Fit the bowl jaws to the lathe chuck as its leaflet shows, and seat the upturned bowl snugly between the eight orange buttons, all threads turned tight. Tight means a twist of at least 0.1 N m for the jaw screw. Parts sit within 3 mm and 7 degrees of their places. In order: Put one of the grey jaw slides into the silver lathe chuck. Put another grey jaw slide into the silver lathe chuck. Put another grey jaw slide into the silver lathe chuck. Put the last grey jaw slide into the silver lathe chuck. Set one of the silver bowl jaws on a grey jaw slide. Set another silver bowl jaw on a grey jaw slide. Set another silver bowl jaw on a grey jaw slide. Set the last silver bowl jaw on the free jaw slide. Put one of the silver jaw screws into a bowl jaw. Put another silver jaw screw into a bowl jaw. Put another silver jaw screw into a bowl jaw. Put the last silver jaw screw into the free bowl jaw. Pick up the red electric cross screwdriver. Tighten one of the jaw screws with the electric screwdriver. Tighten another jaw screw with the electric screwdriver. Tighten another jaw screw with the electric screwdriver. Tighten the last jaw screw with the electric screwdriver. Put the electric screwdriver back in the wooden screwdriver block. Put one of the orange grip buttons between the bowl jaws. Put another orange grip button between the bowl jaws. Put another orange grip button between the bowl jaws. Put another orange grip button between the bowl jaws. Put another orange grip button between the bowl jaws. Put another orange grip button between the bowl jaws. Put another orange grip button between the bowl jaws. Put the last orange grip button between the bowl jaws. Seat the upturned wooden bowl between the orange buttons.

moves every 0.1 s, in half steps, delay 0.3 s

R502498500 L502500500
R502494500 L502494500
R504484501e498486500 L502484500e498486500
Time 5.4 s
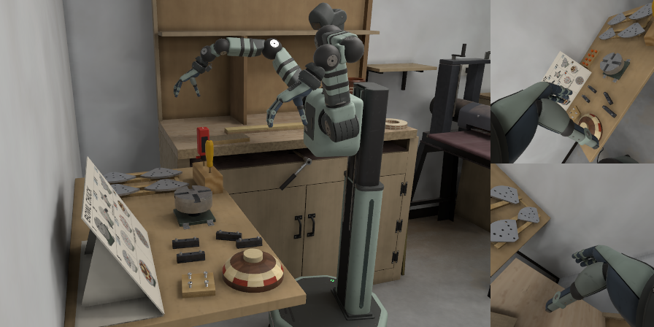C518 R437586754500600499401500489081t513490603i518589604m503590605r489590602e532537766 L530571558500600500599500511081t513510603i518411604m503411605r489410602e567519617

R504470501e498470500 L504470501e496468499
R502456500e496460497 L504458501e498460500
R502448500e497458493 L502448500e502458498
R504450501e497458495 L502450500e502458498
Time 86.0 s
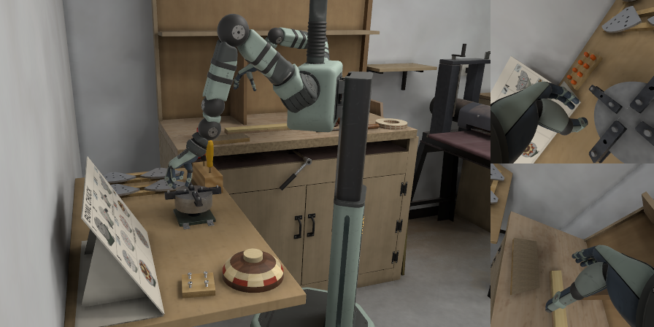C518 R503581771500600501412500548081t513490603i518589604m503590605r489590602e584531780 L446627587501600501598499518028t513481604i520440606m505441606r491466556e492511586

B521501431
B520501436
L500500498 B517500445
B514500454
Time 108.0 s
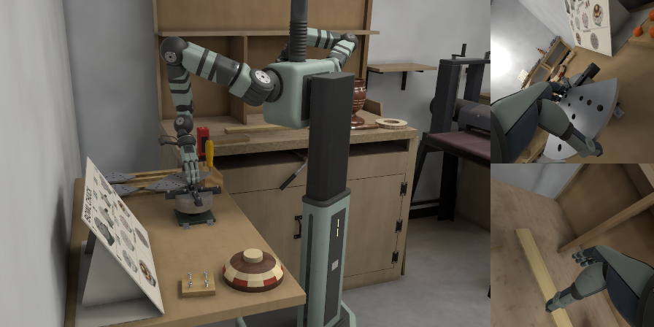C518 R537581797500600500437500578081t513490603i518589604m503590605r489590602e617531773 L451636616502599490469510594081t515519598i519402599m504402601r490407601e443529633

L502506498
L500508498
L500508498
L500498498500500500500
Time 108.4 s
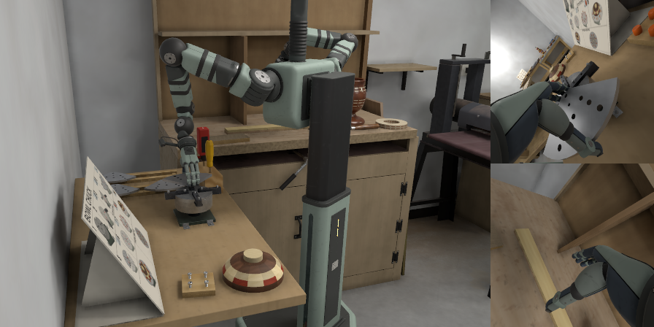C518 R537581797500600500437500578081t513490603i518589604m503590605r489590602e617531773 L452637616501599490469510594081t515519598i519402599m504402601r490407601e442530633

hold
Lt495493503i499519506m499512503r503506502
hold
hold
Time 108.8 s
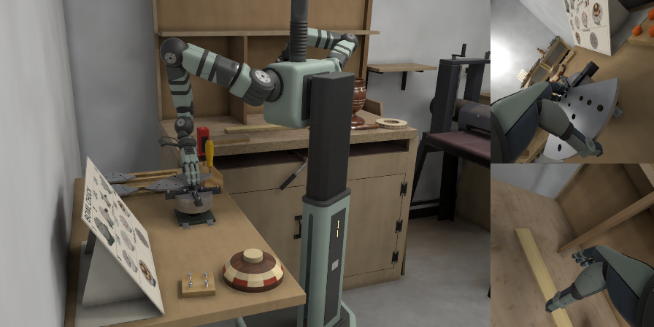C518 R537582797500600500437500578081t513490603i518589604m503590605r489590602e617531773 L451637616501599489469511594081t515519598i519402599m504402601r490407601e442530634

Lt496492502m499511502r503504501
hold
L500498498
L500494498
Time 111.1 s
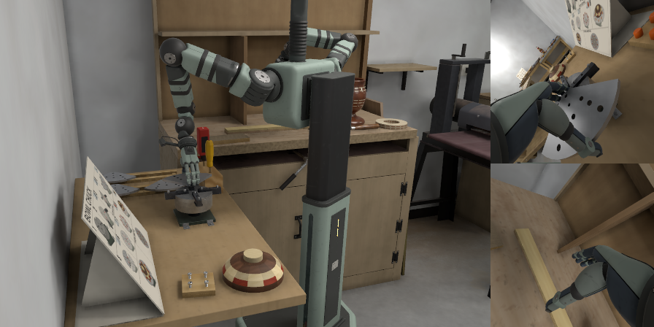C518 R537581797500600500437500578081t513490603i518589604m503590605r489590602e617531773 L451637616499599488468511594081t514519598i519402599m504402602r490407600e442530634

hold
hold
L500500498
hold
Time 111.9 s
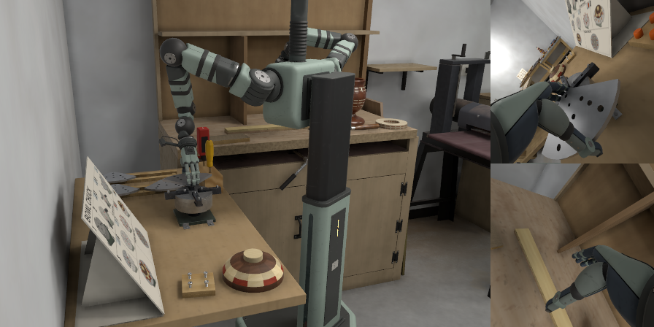C518 R537582797500600500437500578081t513490603i518589604m503590605r489590602e617531773 L451637616499599488468511594081t514519598i519402599m504402601r490407600e442531635

L502488498
L504492499
hold
hold
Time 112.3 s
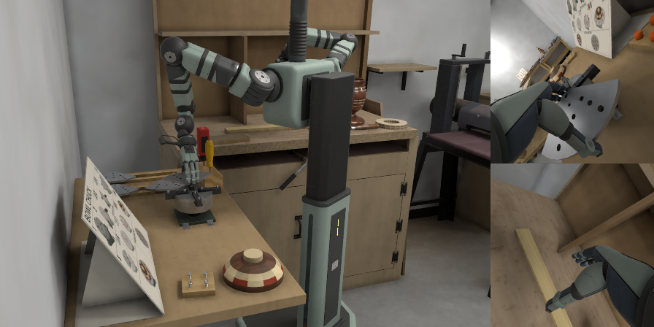C518 R537581797500600500437500578081t513490603i518589604m503590605r489590602e617531773 L451635616499599488468511594081t514519598i519402599m504402601r490407600e442529634

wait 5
L503502496
L503506496t497493502i497518505m500511502
L501506496
L500506498
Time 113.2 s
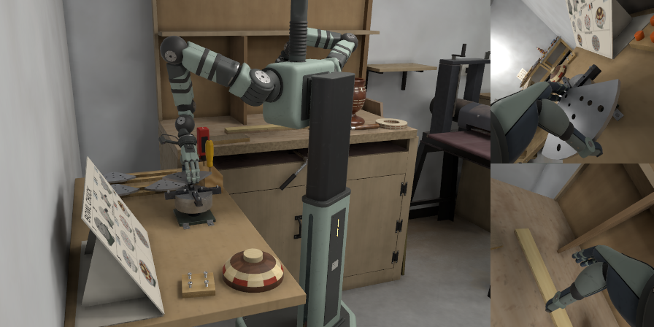C518 R537581797500600500437500578081t513490603i518589604m503590605r489590602e617531773 L451635616499599488468511594081t514519598i519402599m504402601r490407600e443529634

L502506498
L502504498
L502506498
L502510498
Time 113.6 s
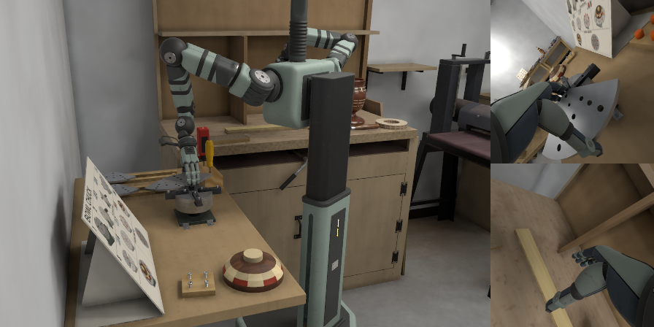C518 R537581797500600500437500578081t513490603i518589604m503590605r489590602e617531773 L451637616499599488468511594081t514519598i518402599m504402601r490407600e442530635

L500512498
L500498498
hold
L501500496500500500500
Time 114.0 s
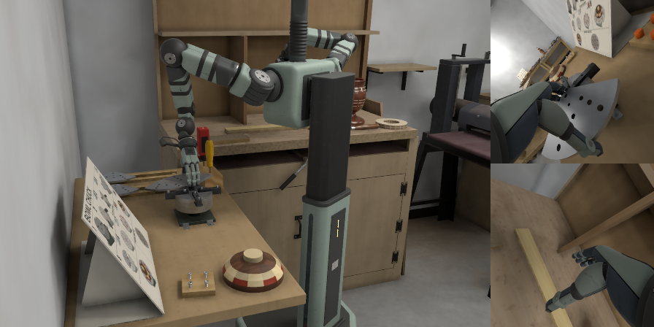C518 R538582798500600500437500578081t513490603i518589604m503590605r489590602e617531773 L451637616498599487468511594081t515519598i518402599m504402601r490407600e442531635

L500500498
Lt495493503i499518506
hold
hold
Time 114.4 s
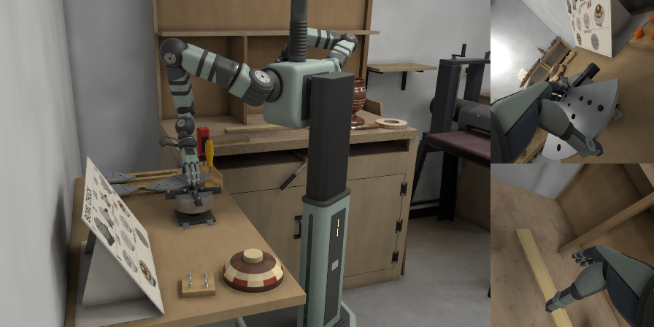C518 R537582797500600500437500578081t513490603i518589604m503590605r489590602e617531773 L451637616499599488468511594081t515519598i518402599m504402601r490407600e442531635

L500498498
L500494498
L502492498
L502492498t497492502
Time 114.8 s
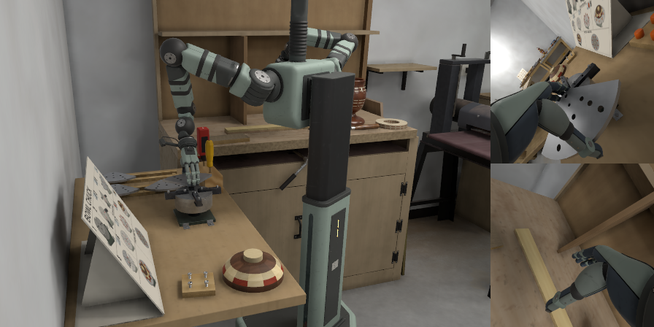C518 R537581797500600500437500578081t513490603i518589604m503590605r489590602e617531773 L451637616499599488468511594081t513520598i519402599m504403601r490407600e442530635

hold
hold
hold
hold
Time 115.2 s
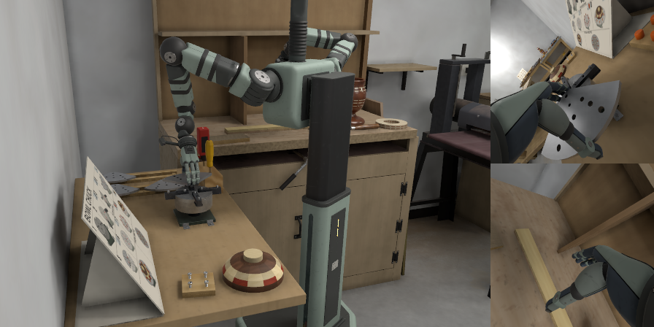C518 R537581797500600500437500578081t513490603i518589604m503590605r489590602e617531773 L451636616499599488468511594081t513520598i519403600m504403601r490407601e442529635

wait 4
L503500496500500502500
L503504496499500504500
L502506498
L502506498
L502506498
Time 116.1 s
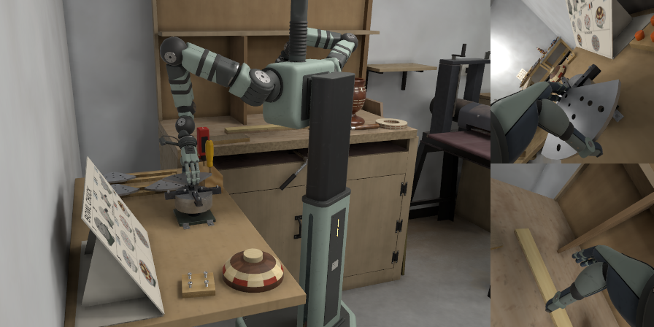C518 R537581797500600500437500578081t513490603i518589604m503590605r489590602e617531773 L451636615498599487468511594081t514519598i519402599m504403601r490407600e442530635

L502506498
L502504500
L500504500
hold
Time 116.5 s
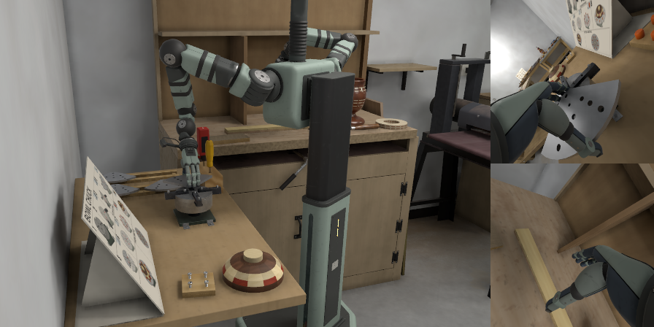C518 R537581797500600500437500578081t513490603i518589604m503590605r489590602e617531773 L452638615497599487468511594081t514519598i519402599m504403601r490407600e442531636

hold
hold
hold
hold
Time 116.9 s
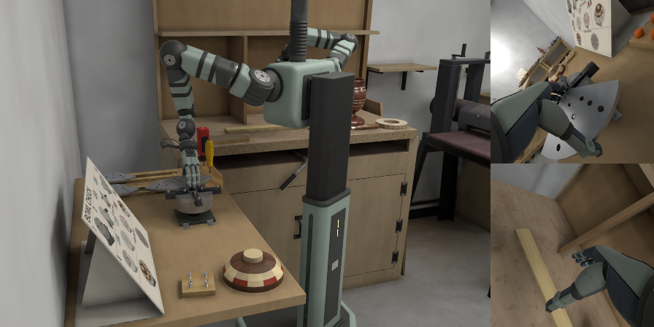C518 R537581797500600500437500578081t513490603i518589604m503590605r489590602e617531773 L452639615497599487468511594081t514519598i519402599m504402601r490407600e441532636

L502502498t499495503i499513504m500508502r501504501
Lt499499501i500504502m500502501r500501500
Lt499500500i500499500m500499500r500499500
L500502498t499499500i500499500
Lt497500499i500500499m500500499r501499499
Lt499501499m500500499
Lt500504497i499498498m500498497r501497498
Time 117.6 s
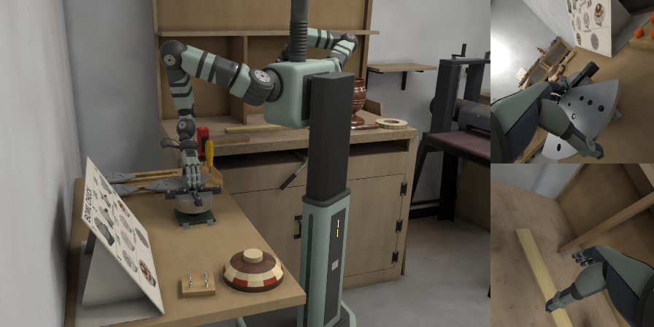C518 R537582797500600500437500578081t513490603i518589604m503590605r489590602e617531773 L452639615497599487468511594081t515521598i519400599m504401601r489406600e441532636

Lt498507495i499494495m499493494r500491493
Lt498510491i498491492m499490490r500485489
Lt498508490i499492493m499491492r500490492
Li500496496m500495496r500492494
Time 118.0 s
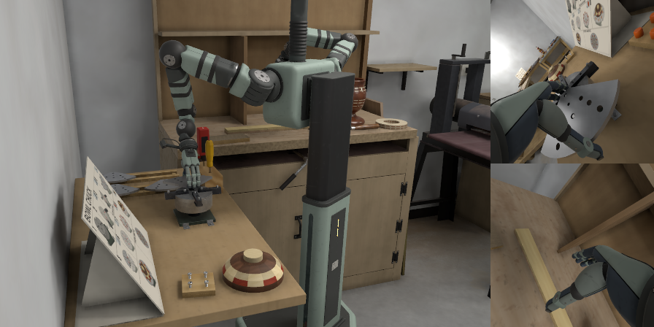C518 R537582797500600500437500578081t513490603i518589604m503590605r489590602e617531773 L452639615497599487468511594081t514523596i519398597m504398599r490403598e441532636

Lt499503494i500499499r500497498
Lt499502496
Lt502502496m500501500
hold
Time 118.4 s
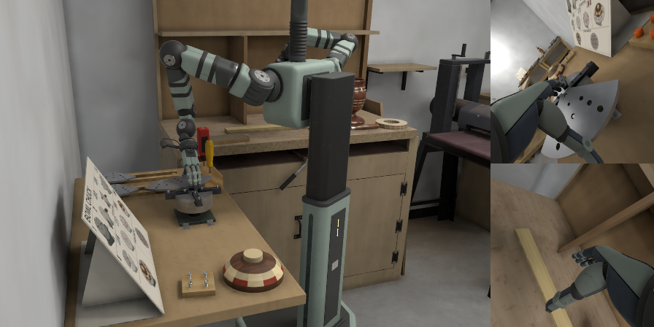C518 R537582797500600500437500578081t513490603i518589604m503590605r489590602e617531773 L452639615497599487468511594081t512531588i518390589m503389590r490390588e441532636

Lt504502497
hold
L500498498t504502497
L500488498
L500474498
L498456500t500501499
L494446499t499501500
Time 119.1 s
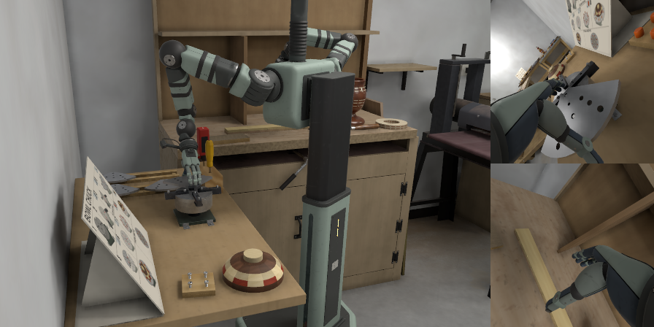C518 R537582797500600500437500578081t513490603i518589604m503590605r489590602e617531773 L452639615497599487467511594081t513531588i518390589m503390590r490389588e441532636

L492458498t499500500
L492474500
L496488499500498500500t499500500
L498496500
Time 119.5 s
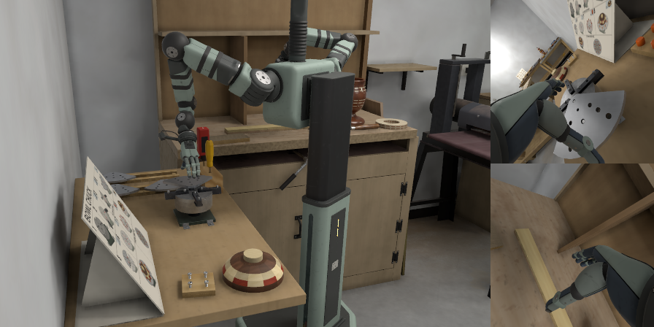C518 R537581797500600500437500578081t513490603i518589604m503590605r489590602e617531773 L450629615497599487468511594081t514531588i518390589m504390590r490389588e446522633

hold
hold
B500501500
B501510500
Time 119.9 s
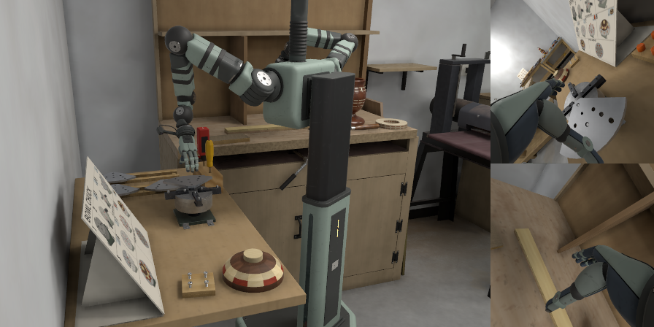C518 R537582797500600500437500578081t513490603i518589604m503590605r489590602e617531773 L449626616497599487467511594081t513531589i518390589m504390590r490389588e447521632

B502524499
B503537499
B503545499
B504549499
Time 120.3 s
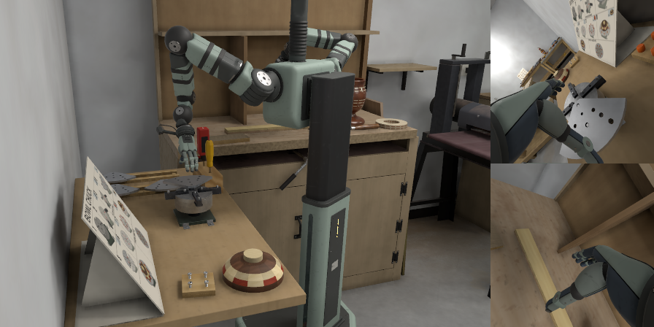C518 R537582797500600500437500578081t513490603i518589604m503590605r489590602e616531772 L449626615497599487467511594081t512531589i518390589m503390590r490389588e446521631

B504545499
B503536499
B501522499
B500508499
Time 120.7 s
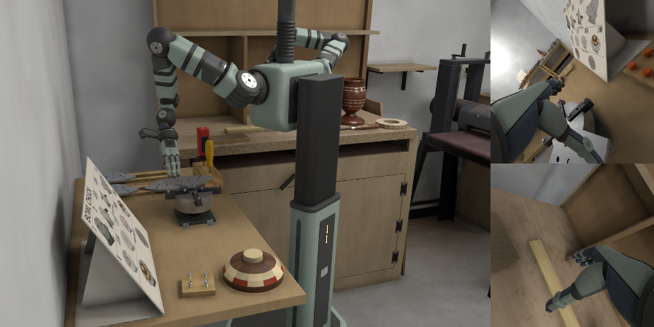C518 R522581782500600501438500578081t513490603i518589604m503590605r489590602e602530759 L434627601497599488467511594081t512531589i518390589m503390590r490389588e432521618

hold
hold
hold
hold
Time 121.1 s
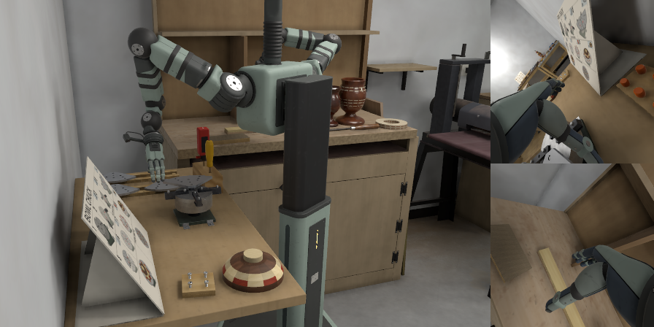C518 R515581775500600501438500578081t513490603i518589604m503590605r489590602e596532751 L426627594497599488468511594081t512531589i518390589m503390590r490389588e424521611

hold
hold
hold
hold
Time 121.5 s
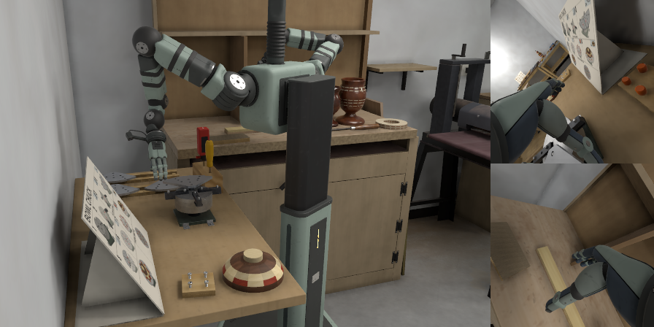C518 R516582776500600500438500578081t513490603i518589604m503590605r489590602e596531751 L427626595497599487468511594081t512531589i518390589m503390590r490389588e425521611

L494500499500506500500
L482504496500516500500
L468508496500528500500
L456510497500538498500
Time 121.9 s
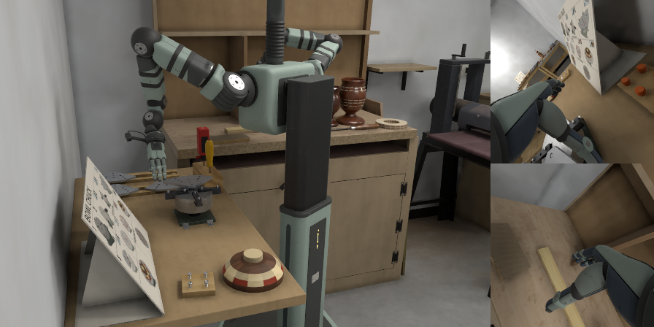C518 R516581776500600500438500578081t513490603i518589604m503590605r489590602e595531751 L427627595497599487468511594081t512531589i518390589m503390590r490389588e424521611

L445514499500550498500
L434516503502560498500
L429516508502564498500
L430518514500564500500
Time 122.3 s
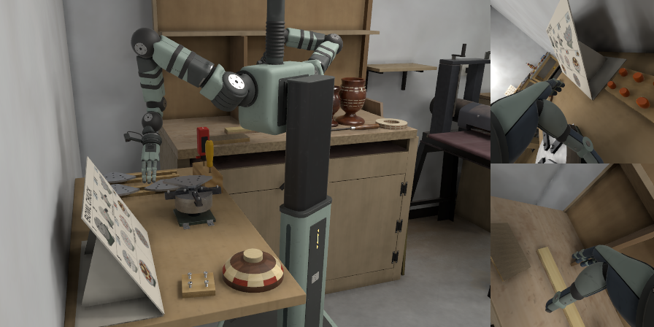C518 R516581776500600500438500578081t513490603i518589604m503590605r489590602e595531751 L420628594495599488487511599081t512531589i518390589m503390590r490389588e424522614

L432518521500564500500
L433518527500564498500
L438518532500564498500e495510476
L443518537500564498500e495508466
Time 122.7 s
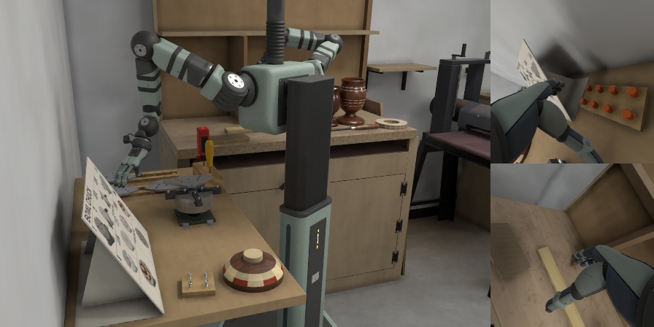C518 R516581776500600500438500578081t513490603i518589604m503590605r489590602e595531751 L404632597492599492534511593081t512531589i518390589m503390590r490389588e422524617

L447518540502564498500e498506471
L452518543502564498500e499506465
L459518549500562498500e499506465
L465518552500562500500e498510471
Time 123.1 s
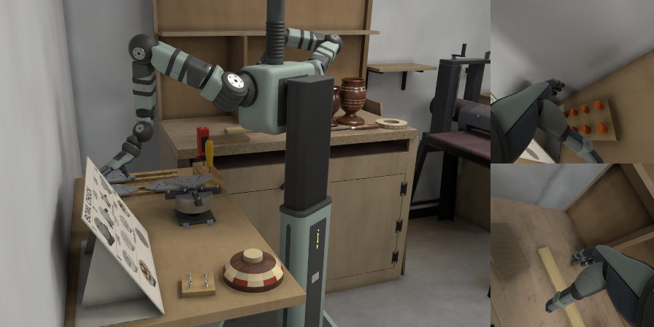C518 R516582776500600500438500578081t513490603i518589604m503590605r489590602e595531751 L390636604490599496575510566081t512531589i518390589m503390590r490389588e421526613

L470516555502564500500e498510479
L477516554502564498500e496512489
L484516556500564498500e492522490
L490518557500564498500e489526496
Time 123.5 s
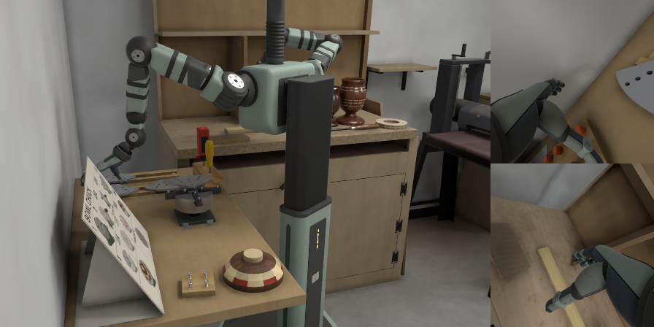C518 R516581776500600500438500578081t513490603i518589604m503590605r489590602e596531751 L380640615490600500597510523081t512531589i518390589m503390590r490389588e421528607

L497518555502564498500e487530503
L501518553502566498500e488530508
L508518551500566498500
L515516548500566500500
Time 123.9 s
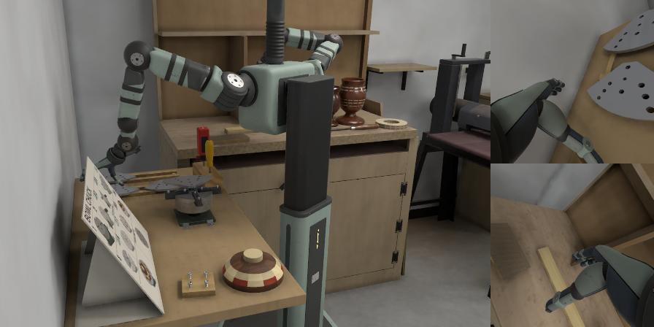C518 R516581776500600500438500578081t513490603i518589604m503590605r489590602e595531751 L375645629492600504594509468081t512531589i518390589m503390590r490389588e419533606

L518516542502564500500
L521518537502562498500
L521516529500554500500
L518514520500542500500
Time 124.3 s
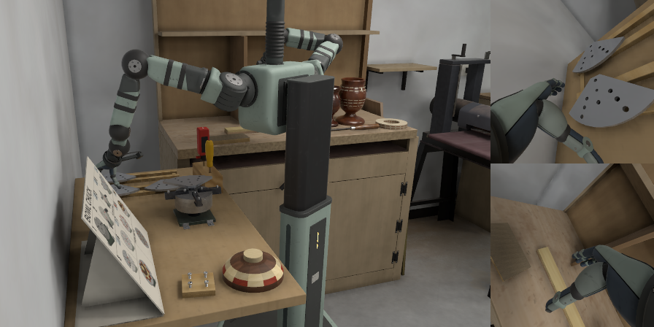C518 R516581776500600500438500578081t513490603i518589604m503590605r489590602e595531751 L377649640494600507567509426081t512531589i518390589m503390590r490389588e416540609

L512510513500528500500
L509506508500518500500
hold
hold
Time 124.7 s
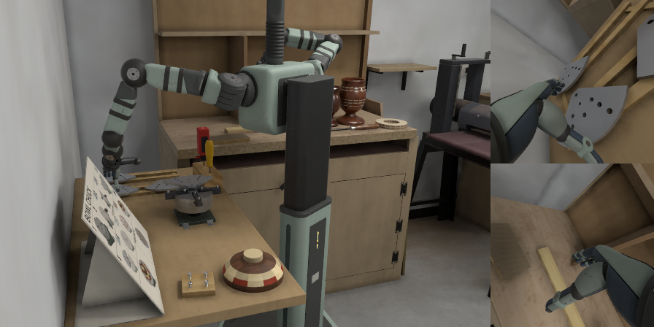C518 R516581776500600500438500578081t513490603i518589604m503590605r489590602e595531751 L380652646497600508538509408081t512531589i518390589m503390590r490389588e415545611

hold
hold
hold
hold
hold
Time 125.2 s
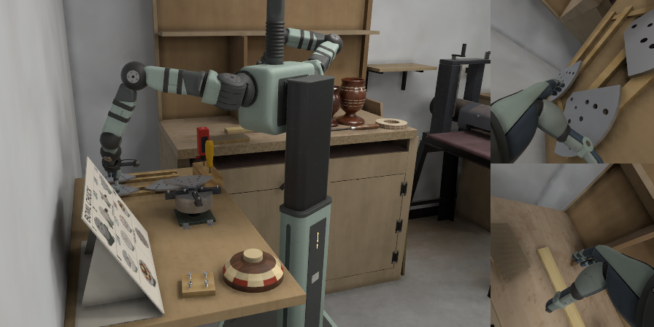C518 R516581776500600500438500578081t513490603i518589604m503590605r489590602e596531751 L381653647498600508530509405081t512531589i518390589m503390590r490389588e415547612

L500506498
L500514498
L500522498
L498526500
L500522500
L502516498
